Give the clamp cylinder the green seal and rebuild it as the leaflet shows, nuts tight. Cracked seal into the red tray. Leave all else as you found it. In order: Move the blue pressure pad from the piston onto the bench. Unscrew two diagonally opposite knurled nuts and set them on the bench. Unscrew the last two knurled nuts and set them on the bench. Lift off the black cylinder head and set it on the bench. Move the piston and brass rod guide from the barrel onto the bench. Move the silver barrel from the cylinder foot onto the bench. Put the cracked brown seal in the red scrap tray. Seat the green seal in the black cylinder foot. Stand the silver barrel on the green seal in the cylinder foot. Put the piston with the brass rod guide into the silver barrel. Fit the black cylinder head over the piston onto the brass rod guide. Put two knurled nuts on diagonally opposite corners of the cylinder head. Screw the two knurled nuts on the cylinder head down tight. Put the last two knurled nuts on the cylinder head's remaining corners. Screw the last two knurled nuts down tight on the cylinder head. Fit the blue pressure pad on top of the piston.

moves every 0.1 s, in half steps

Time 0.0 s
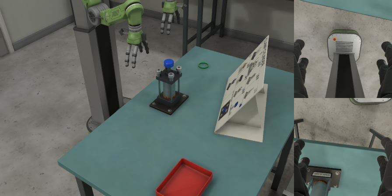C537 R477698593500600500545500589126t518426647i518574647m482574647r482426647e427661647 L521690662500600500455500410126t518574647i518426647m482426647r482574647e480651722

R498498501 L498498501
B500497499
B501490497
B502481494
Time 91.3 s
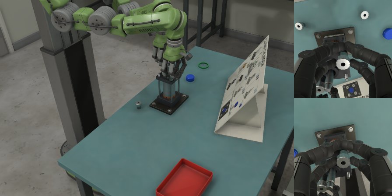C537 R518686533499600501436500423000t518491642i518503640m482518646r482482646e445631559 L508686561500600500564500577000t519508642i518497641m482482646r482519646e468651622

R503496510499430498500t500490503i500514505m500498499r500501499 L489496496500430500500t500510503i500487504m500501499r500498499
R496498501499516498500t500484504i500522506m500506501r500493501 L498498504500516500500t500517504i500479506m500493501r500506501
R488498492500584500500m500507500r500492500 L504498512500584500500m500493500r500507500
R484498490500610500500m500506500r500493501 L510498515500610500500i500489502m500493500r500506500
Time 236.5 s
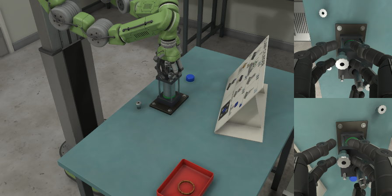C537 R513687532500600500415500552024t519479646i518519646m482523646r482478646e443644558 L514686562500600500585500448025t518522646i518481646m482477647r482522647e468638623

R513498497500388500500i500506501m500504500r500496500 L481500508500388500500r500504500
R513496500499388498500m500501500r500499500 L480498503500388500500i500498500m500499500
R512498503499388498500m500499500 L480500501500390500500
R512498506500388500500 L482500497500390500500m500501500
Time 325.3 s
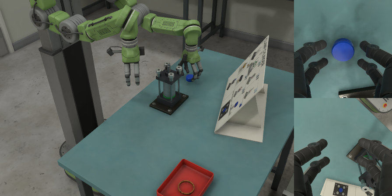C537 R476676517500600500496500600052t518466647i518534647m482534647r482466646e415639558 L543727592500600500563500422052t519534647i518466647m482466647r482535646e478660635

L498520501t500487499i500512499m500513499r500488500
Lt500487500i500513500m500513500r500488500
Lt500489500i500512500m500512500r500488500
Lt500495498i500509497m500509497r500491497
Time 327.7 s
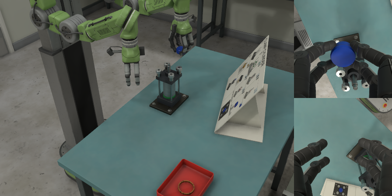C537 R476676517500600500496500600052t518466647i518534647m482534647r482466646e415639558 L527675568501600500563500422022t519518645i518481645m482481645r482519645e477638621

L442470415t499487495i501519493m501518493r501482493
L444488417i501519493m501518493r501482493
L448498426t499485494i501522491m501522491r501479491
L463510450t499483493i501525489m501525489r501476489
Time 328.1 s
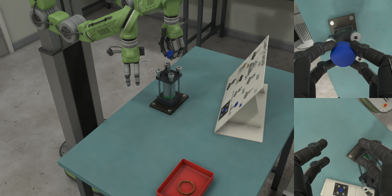C537 R476677517500600500496500600052t518466647i518534647m482534647r482466646e415639558 L516671551500600501563501422022t519519645i518481645m482481645r482519646e474634611

L480518475t499480491i501528487m501528487r501473487
L492514493i501528487m501527487r501473487
Lt499487494i501520492m501519492r501481492
Lt499488495i501519493m501518493r501482493
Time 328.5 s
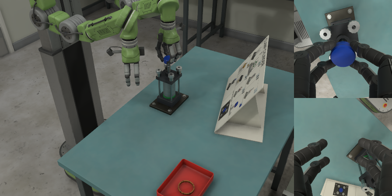C537 R476676517500600500496500600052t518466647i518534647m482534647r482466646e415639558 L513674547500600501563501422022t519518645i518481645m482481645r482519645e474636608

Li501519493m501518493r501482493
Li501519493m501518493r501482493
Li501519492m501518493r501482493
L498500501
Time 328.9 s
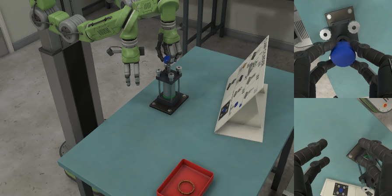C537 R476676517500600500496500600052t518466647i518534647m482534647r482466646e415639558 L513674547500600501563500422022t519519645i518481645m482481645r482519645e474636609

L498506504i501519492m501518493r501482493
L499510506i501519493m501518493r501482493
L499512506i501519493m501518493r501482493
L500512503t498487495i501519493m501518493r501482493
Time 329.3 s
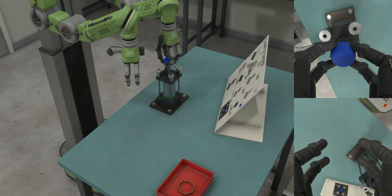C537 R476676517500600500496500600052t518466647i518534647m482534647r482466646e415639558 L513676547500600501563500422022t519519645i518481645m482481645r482519645e474638609

L498512501i501519492m501518493r501482493
L498512501i501519492m501518493r501482493
L500510503i502519493m502519493r502482493
L498508504i502519493m502519493r502482493
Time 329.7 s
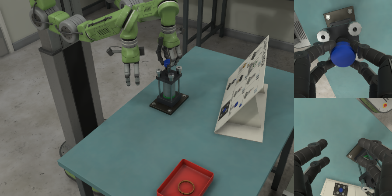C537 R475676517500600500496500600052t518466647i518534647m482534647r482466646e415639558 L513679547500600500563500422022t519519645i518481645m482481646r482519645e474639609

Lt499485494i502522491m502522491r502479491
Lt499482493i501525489m501525489r501476490
Lt499480491i501528487m501528487r501473487
Li501528487m501528487r501473488
L498502504i501528487m501528487r502474488
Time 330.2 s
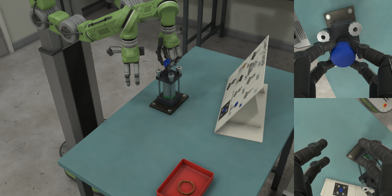C537 R476676517500600500496500600052t518466647i518534647m482534647r482466646e415639558 L513679547500600500563500422022t519518645i518481645m482481645r482518645e474639609

L498494504i502528487m502528487r502474488
L500486503i502528487m502528487r502474488
L500480503t499484493i502525489m502524489r502477490
L498482504t499482492i502527488m502526488r502475489
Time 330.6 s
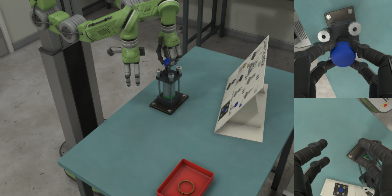C537 R476677517500600500496500600052t518466647i518534647m482534647r482466646e415639558 L513677547500600501563500422022t519518645i518481645m482481645r482519645e474638609

Lt499481492i502528487m502528487r502474488
L497494503i502528487m502528487r502474488
Li502528487m502527487r502474488
Li502528487m502527487r502474488
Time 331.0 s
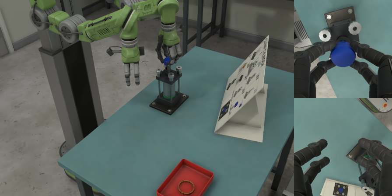C537 R476676517500600500496500600052t518466647i518534647m482534647r482466646e415639558 L513676547500600501563500422022t519518645i518481645m482481645r482519645e474638609

L500496503i502528487m502527487r502474488
L500500503i502528487m502527487r502474488
L498506504i502528487m502527487r502474488
L498508504i502528486m502527487r502474488
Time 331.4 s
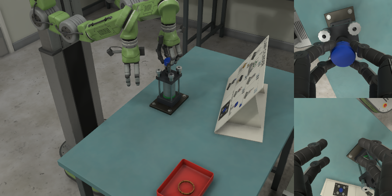C537 R476677517500600500496500600052t518466647i518534647m482534647r482466646e415639558 L513677547500600501563500422022t519518645i518481645m482481645r482519645e474638609

L497508503i502528486m502527487r502474488
Lt498481491i502528486m502527487r502474488
Li502528487m502527487r502474488
Li502528487m502527487r502474488
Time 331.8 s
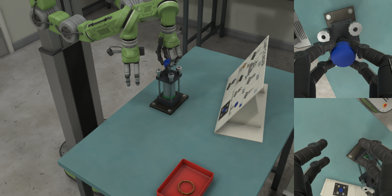C537 R476677517500600500496500600052t518466647i518534647m482534647r482466646e415639558 L513679547500600501563500422022t519518645i518481645m482481645r482519645e473639609

Li502528487m502527487r502474488
Li502528487m502527487r502474488
Li502528487m502527487r502474488
L498496504i502528487m502527487r502474488
L499496506i502528487m502527487r502474488
Li502528487m502527487r502474488
Li502528487m502527487r502474488
Li502528487m502527487r502474488
Li502528487m502527487r502474488
L498498504t499487495i502519492m502519492r502482493
L498496504t500497499i500505499m500505499r500496499
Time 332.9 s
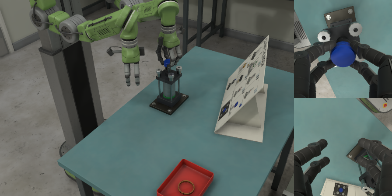C537 R476677517500600500496500600052t518466647i518534647m482534647r482466646e415639558 L513679547500600500563500422022t519519645i518481645m482481645r482519645e473639609

Lt500501500i500499500m500499500r500501500
Lt500501500i500499500m500499500r500501500
L500492503t500501500i500499500m500498500r500501500
L500482503t500502500i500498500m500498500r500501500
L501466507i500497500m500497500r500502500
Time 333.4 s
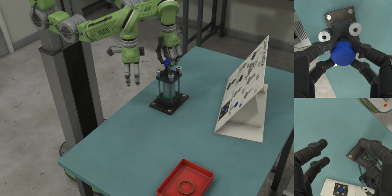C537 R476677517500600500496500600052t518466647i518534647m482534647r482466646e415639558 L513677547500600501563500422029t519522646i518478646m482478646r482522646e474638609

L505456522t499510500i500490500m500490500r500510500
L512450544t499511500i500489500m500488500r500512500
L521454568
L528458583t500504500i500496500
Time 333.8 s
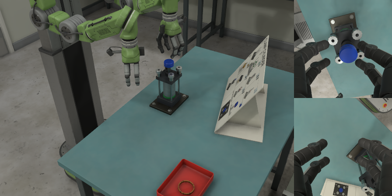C537 R475677517500600500496500600052t518466647i518534647m482534647r482466646e415639558 L516667555501600500563499422049t519533646i518468646m482467646r482533646e474632614

L533466592r500502501
L535472595t500501501
L534480596
L532488595
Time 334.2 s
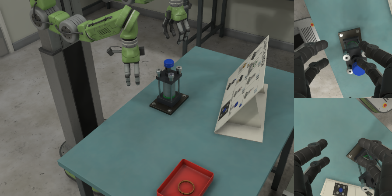C537 R476676517500600500496500600052t518466647i518534647m482534647r482466646e415639558 L524661574501600499563499422052t519535647i518466646m482465646r482535647e473627626

L532494587
L527498576
L518500555
L510502535
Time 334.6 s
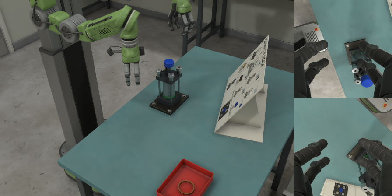C537 R476676517500600500496500600052t518466647i518534647m482534647r482466646e415639558 L530660590500600500563500422052t519534647i518466646m482465646r482535647e473626635

L504500517
hold
hold
hold
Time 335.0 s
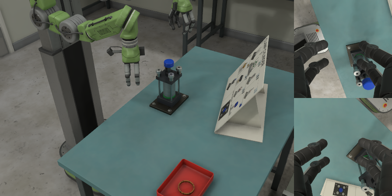C537 R476676517500600500496500600052t518466647i518534647m482534647r482466646e415639558 L530661592500600500563500422052t519534647i518466646m482465646r482535647e473626635

hold
hold
hold
hold
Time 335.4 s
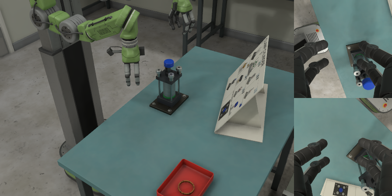C537 R476676517500600500496500600052t518466647i518534647m482534647r482466646e415639558 L530660592500600501563500422052t519534647i518466646m482465646r482535647e473626635

hold
hold
hold
hold
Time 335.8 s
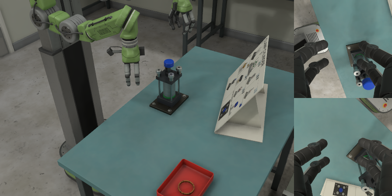C537 R476676517500600500496500600052t518466647i518534647m482534647r482466646e415639558 L530661592500600501563500422052t519534647i518466646m482465646r482535647e473626635

done
